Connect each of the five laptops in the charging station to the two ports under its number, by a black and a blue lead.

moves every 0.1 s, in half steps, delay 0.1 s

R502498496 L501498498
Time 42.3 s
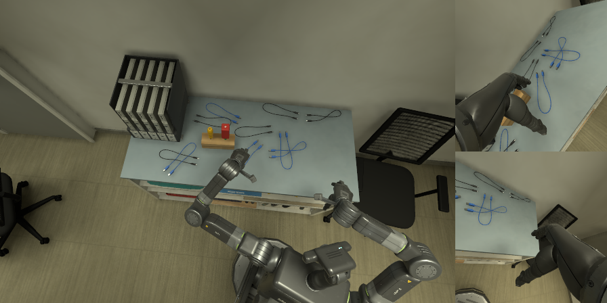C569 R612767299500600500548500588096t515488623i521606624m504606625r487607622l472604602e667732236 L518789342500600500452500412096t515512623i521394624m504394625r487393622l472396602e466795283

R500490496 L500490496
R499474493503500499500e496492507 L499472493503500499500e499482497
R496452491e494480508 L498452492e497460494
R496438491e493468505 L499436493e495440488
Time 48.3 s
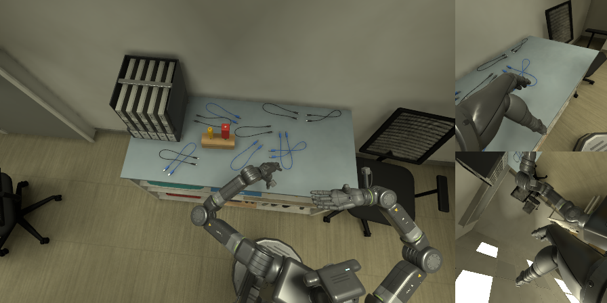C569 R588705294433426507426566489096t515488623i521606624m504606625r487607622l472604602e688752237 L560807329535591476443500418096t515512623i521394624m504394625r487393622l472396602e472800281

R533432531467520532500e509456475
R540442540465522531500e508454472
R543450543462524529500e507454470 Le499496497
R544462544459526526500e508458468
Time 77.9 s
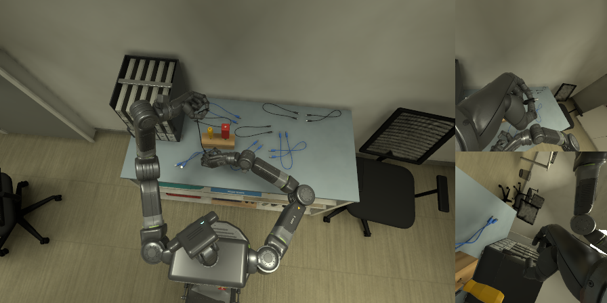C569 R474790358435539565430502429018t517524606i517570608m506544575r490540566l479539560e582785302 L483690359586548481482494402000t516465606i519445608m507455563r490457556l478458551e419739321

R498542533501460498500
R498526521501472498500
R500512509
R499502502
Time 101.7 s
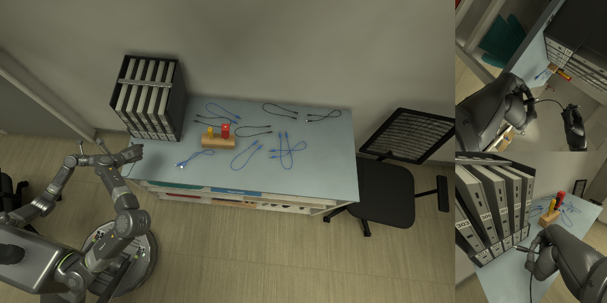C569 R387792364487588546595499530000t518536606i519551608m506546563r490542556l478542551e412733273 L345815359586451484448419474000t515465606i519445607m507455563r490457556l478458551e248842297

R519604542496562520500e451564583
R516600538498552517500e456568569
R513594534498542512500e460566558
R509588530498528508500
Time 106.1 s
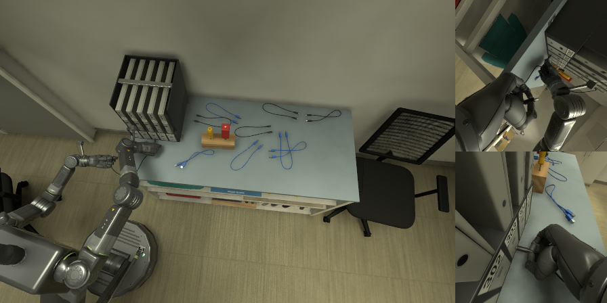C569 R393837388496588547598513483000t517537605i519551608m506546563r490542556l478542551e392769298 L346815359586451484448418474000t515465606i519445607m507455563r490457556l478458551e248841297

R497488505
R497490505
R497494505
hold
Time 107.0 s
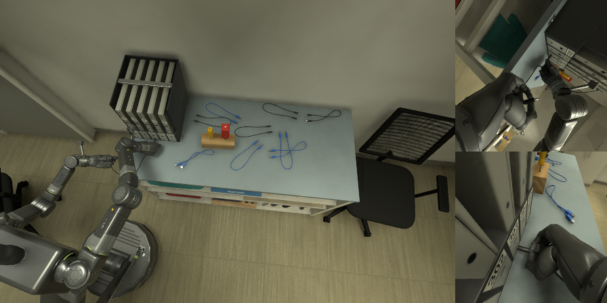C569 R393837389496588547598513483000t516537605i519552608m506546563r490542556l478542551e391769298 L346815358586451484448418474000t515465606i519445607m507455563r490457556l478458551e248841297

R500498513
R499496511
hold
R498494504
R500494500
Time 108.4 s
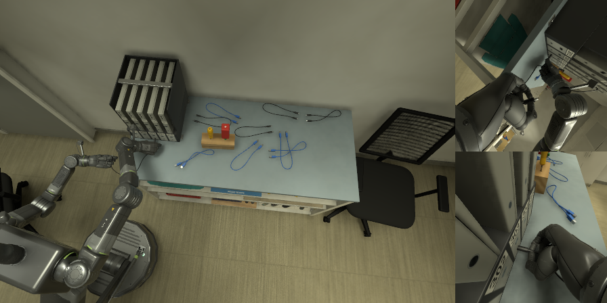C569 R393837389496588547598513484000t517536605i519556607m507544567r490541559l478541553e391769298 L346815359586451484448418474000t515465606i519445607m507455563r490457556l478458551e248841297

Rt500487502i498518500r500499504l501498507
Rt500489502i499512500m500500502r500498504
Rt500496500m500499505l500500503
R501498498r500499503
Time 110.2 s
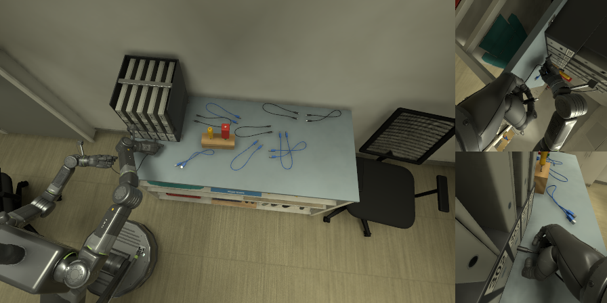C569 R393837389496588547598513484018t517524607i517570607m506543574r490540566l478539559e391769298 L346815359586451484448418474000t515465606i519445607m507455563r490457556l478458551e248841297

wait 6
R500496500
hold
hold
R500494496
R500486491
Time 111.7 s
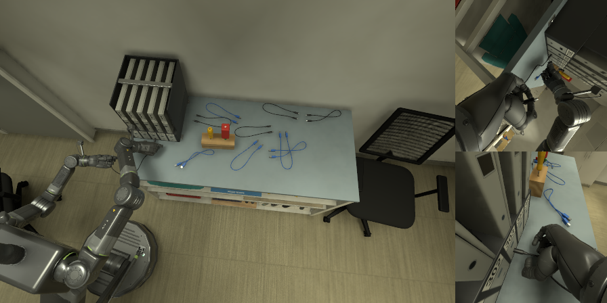C569 R393829384496588547598512486018t517524607i517570607m506543575r490540566l478539559e398762294 L346815359586451484448418474000t515465606i519445607m507455563r490457556l478458551e248842297

R498434410504462493500e594432426
R500438398506456497500e602442407
R510442396509462516500e610458384
R521444405512474541500
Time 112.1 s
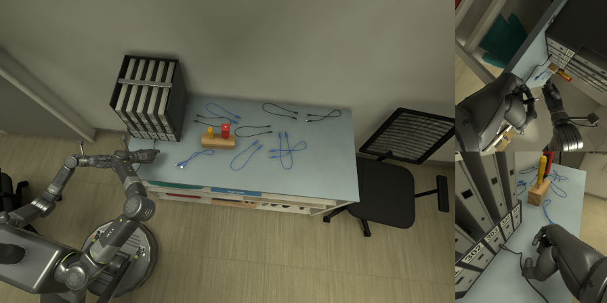C569 R394816364480585549598515513018t517524607i517570607m506543575r490540566l478539559e417751277 L346815359586451484448419474000t515465606i519445607m507455563r490457556l478458551e248841297

R531454426514488559500
R534464445513498568500 L504496497
R534470457511504572500 L521490500496500503500
R534472462511506572500e547536398 L546482499494500508500e514482530
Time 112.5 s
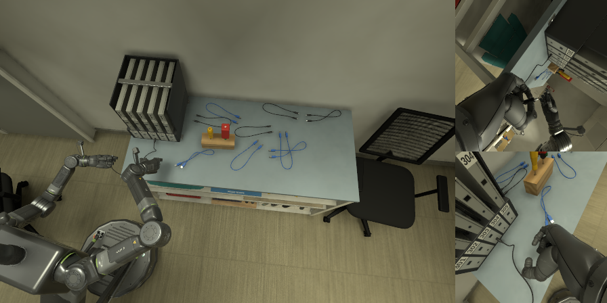C569 R398809354446564555582554517018t517524607i517570607m506543575r490540566l478539559e433755254 L348814359586452485449418475000t515465606i519445607m507455563r490457556l478458551e249841298

R532474461511506572500e537536406 L579472497488498514500e525468554
R532474461511506572500e528538413 L604464497483496518500e533452574
R528476460510506571500 L623458495481496519500t501495498i502508495e548434589
R520476467511506569500 L629454496482496522500t501494497i502509494e557416596
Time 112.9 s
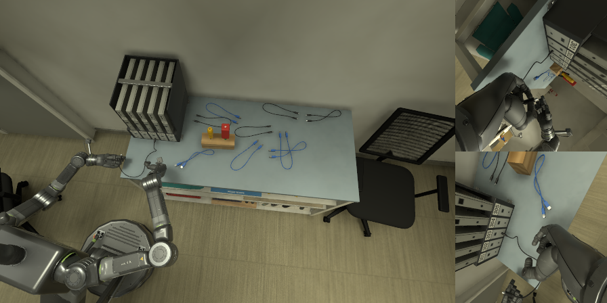C569 R403804348428534561555582519018t517524607i517570607m506543575r490540566l478539559e439762236 L366809358591459490458411482000t515465606i519445607m507455563r490457556l478458551e255833310

R490484481509504559500 L624456496482494522500t501493497i502510494e578414578
R461494497508504545500 L616458499482494522500t502491496i502510493e594424553
R442500512505502525500 L592464497484496517500t501490495i502512492
R441506516 L567474497489498512500
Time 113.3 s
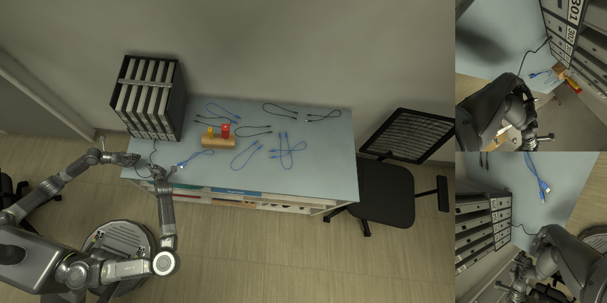C569 R399802347423507564527594522018t517524607i517570607m506543575r490540566l478539559e440767232 L389802358596471497471405491000t516465606i519445607m507455563r490457556l478458551e271819322

R460502511 L533486497
R480500503 L513492498498500504500t501493497i501508494
Lt501497499i499505496
hold
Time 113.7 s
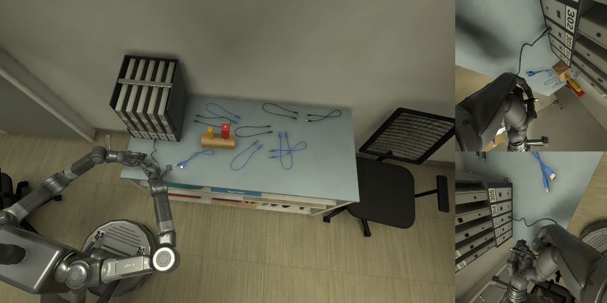C569 R394802348423506564527594522018t517524607i517570607m506543575r490540566l478539559e439767235 L393801358597474498474404493000t515465606i519445607m507455563r490457556l478458551e276816322

Li500506496
hold
hold
R496498500 L495496502
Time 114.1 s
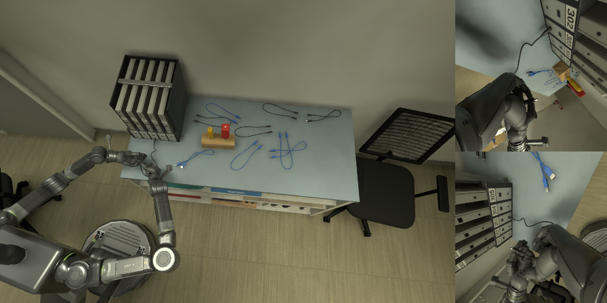C569 R394802348423506564527594522018t517524607i517570607m506543575r490540566l478539559e439767235 L394801358597474498474404493000t515465606i519445607m507455563r490457556l478458551e276816322

hold
hold
R496498498 L496498498
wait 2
R479500514499510502500
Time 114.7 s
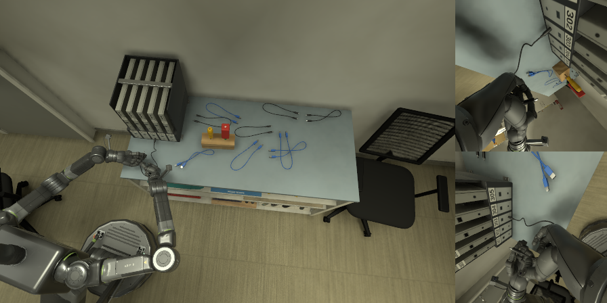C569 R394802348423506564527594522018t517524607i517570607m506543575r490540566l478539559e439767235 L393801358597474498474404493000t515465606i519445607m507455563r490457556l478458551e275816322

R461500527500518504500
R454498530500516504500
R466498525501508503500
R481498515
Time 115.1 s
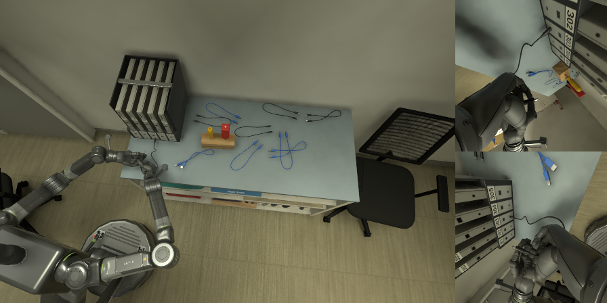C569 R388803353429505570526594520018t517524607i517570607m506543575r490540566l478539559e438764241 L393801358597474498474404494000t515465606i519445607m507455563r490457556l478458551e275816322

R489498508
hold
Lt501495498i502507496
Lt501493497i502508495
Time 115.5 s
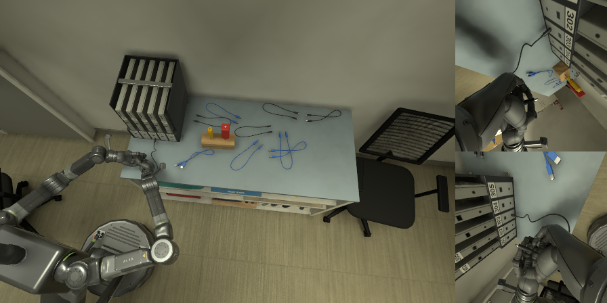C569 R387803355429505571526594520018t517524607i517569607m506543575r490540566l478539559e438764242 L393801358597474498474404493000t515465606i519445607m507455563r490457556l478458551e275816322

Ri500501501 Li502509495
Ri499501501
hold
Ri499501501 Lt502491496i501509494
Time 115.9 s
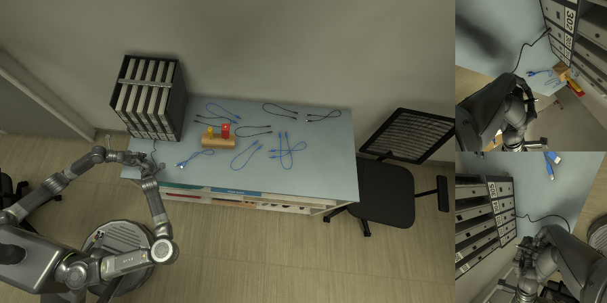C569 R387803355429505570526594520018t517524607i517570607m506543575r490540566l478539559e438764242 L393801358597474498474404493000t515465606i520445607m507455563r490457556l478458551e275816322

R496498500t500505500i500496501 Lt502489495i501511493
Lt502489494
Ri500495500
Rt500502500i500495500 Li501511492m500499500
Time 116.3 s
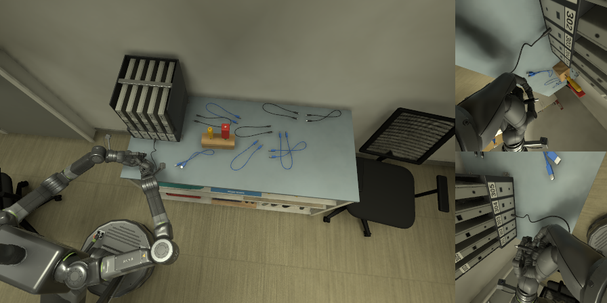C569 R387803355429505571526594520012t517528607i517567608m506543575r490540566l478539559e438764242 L393801358597474498474404493000t515465606i520445608m507456562r490457556l478458551e275816322

Ri500495500
Rt500502500i500495500 Lt502491495i501510493
Rt500503500i500495500 Lt502493497i501508495
Rt500503500i500495500
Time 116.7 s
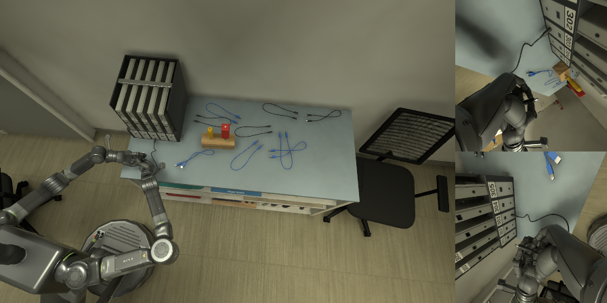C569 R386803355429505570526594520006t517531607i518560608m507543575r490540566l478539559e438764242 L393801358597474498474404493000t516465606i523446607m506455562r490457556l478458551e275816322

Rt500503500i500495500 Li498506496
Rt501503500i501495500 Li501508495
Rt501504500i501495500
Ri501495500 Lt501491496i500509494
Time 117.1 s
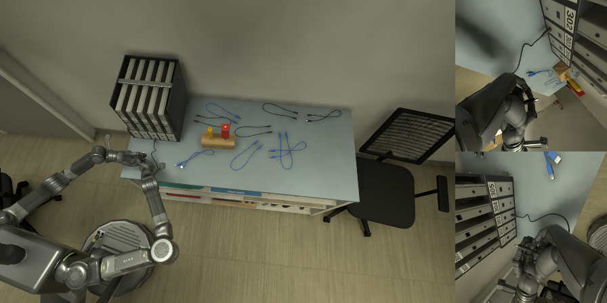C569 R386803355429505570526594520000t518534607i519556609m507543574r490540566l478539559e438764242 L393801358597474498474404493000t516465606i521445608m507455562r490457556l478458551e275816322

Rt500503499i500500499 Lt501490495i500510493
Rt500501499 Lt502489494i502511492
Rt500503497i501495497m500500499r500500499
Rt501507496i502490495m500500497r500500497l501500497 Lt502492496i500508495
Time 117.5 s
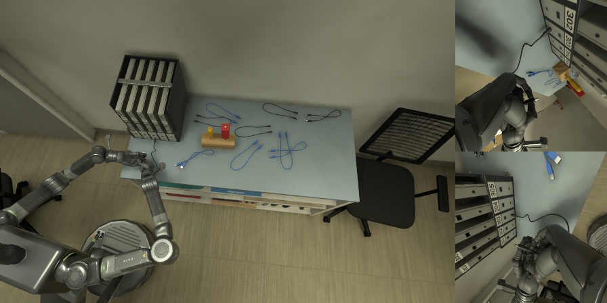C569 R386803355429505570526594520000t518536606i519555608m507543574r490540566l478539559e438764242 L393801358597474498474404493000t516465606i519445607m507455562r490457556l478458551e275816322

Rt501510494i502487493 Lt501493497
Rm500500497r500500497
Rm500500497r500500497l501500498 Li502508494
Rt501510495m500500497l501501498
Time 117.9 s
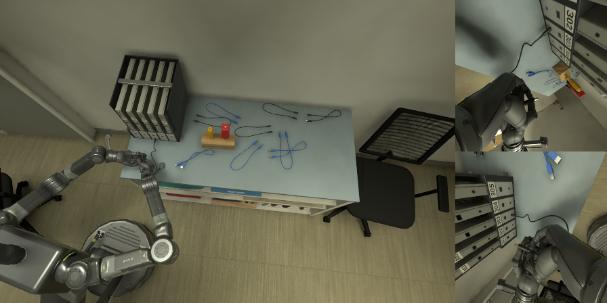C569 R386803355429505570526595520000t518537605i520553607m507543571r490540563l479539557e438764242 L393801358597474498474404493000t516465606i519445608m507455562r490457556l478458551e275816322

Ri501489494m500500497r500500497l500500498
Rm500500497r500500497l500500498
Rm500500497l500500498
Lt501491496i501509494
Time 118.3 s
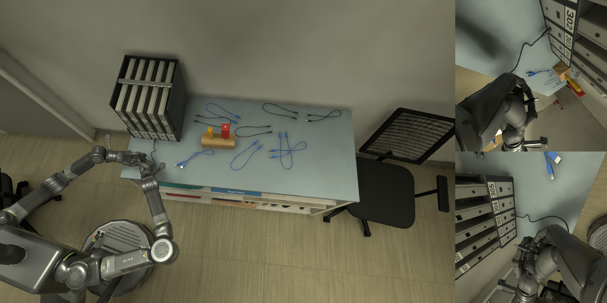C569 R386803355429505570526594520000t518537606i520552607m507543567r490540559l479540553e438764242 L393801358597474498474404493000t516465606i520445607m507455562r490457556l478458551e275816322

Rt501511494m500500497r500501498l500501498 Lt501490495i501510493
Lt501488494i501511492
hold
Rm500501499r500501499l500501499 Li500510493
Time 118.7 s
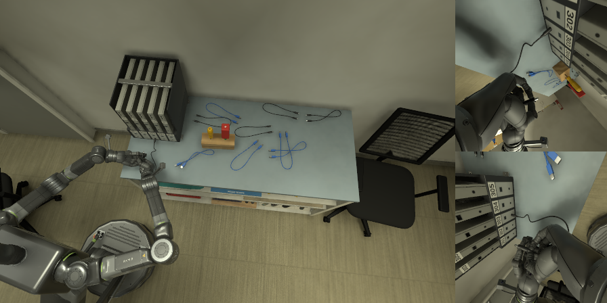C569 R387803355429505570526595520000t518537606i519552607m507543564r490541557l478541552e438764242 L393801358597474498474404494000t516465606i521446607m506455563r490457556l478458551e275816322

Lt502489494
hold
Rm500501499r499502499
hold
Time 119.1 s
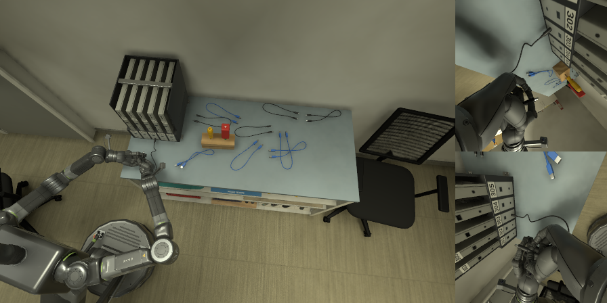C569 R386803355429505570526595520000t518537606i519552607m507545563r490542556l478541551e438764242 L393801358597474498474404493000t516465606i520445607m507455562r490457556l478458551e275816322

hold
hold
hold
hold
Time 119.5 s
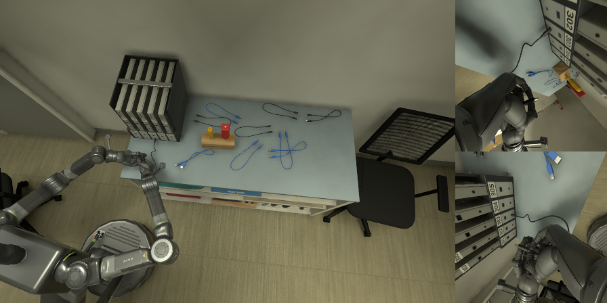C569 R386803355429505570526595520000t518537606i519552607m507545562r490543556l478541551e438764242 L393801358597474498474404493000t517465606i520445608m507455562r490457556l478458551e275816322

Lt501491496i501509494
Lt500497499i500503498
Lt500501500i500499500
Lt500501500
Lt500502500i500498500
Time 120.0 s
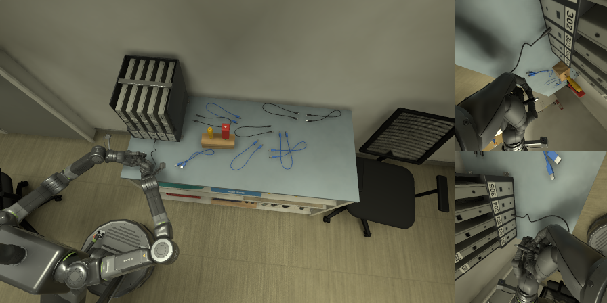C569 R386803355429505570526595520000t518537606i519552607m507545562r490543556l478541551e438764242 L393801358597474498474404493001t516466606i520445608m507455563r490457556l478458551e275816322

Lt500503500i500497500
Lt500506499i499492500m500500502r500501501l500501501
Lt500509501i498491500r500501502
Lt501508501m500502509r500502506l500501504
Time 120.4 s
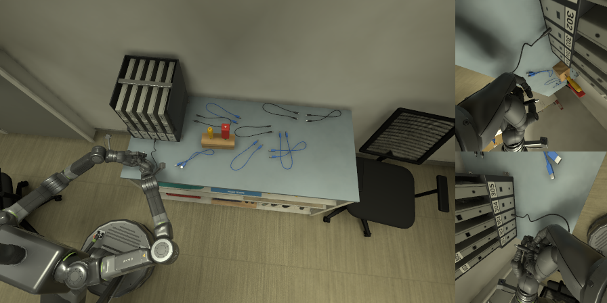C569 R386803355429505570526594520000t518537606i519552607m507545562r490543556l478541551e438764242 L393801358597474498474404493009t516471606i520439608m506455563r490458556l478459551e275816322

Lt501502500i498497500m500501512r500501504l501501504
Lt501497499i499499500m500501511r500503505l501501506
Lm499499508r500502504
L496496498t500497500m499499506l501501504
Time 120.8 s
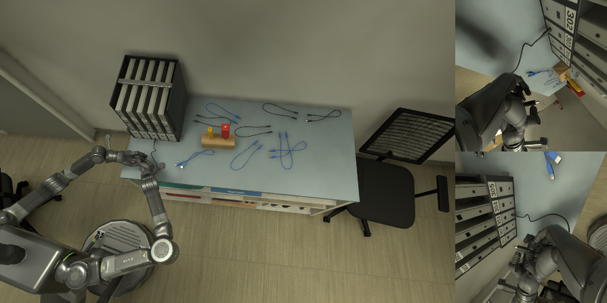C569 R386803355429505570526594520000t518537606i519552607m507545562r490543556l478541551e438764242 L393801358597474498474404493013t517474606i518434608m506457576r490461563l478461557e275816322

L492498498l500500502
R498496499 L485500499r500499501
R509492500 L469506499m500499501r500499501l500500501
R514490503498498499500 L449510502502500501500m500499497r500499501
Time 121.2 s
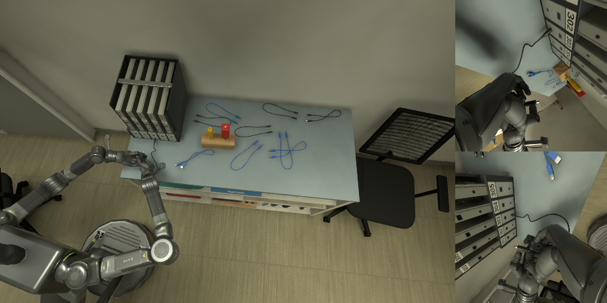C569 R387803355429505570526594520000t518537606i519552607m507545562r490543556l478541551e438764242 L392801358597474498474404494012t517472607i518434608m506456580r490461565l478461559e273817322

R487490520489492494500e489488537 L423518513509502509500m501501495r500499501
R443492540481484490500e473472581 L406522523515506519500
R406492557475480487500 L391526539524510531500m500501498
R395496560474478486500 L383528549533514540500m500500499
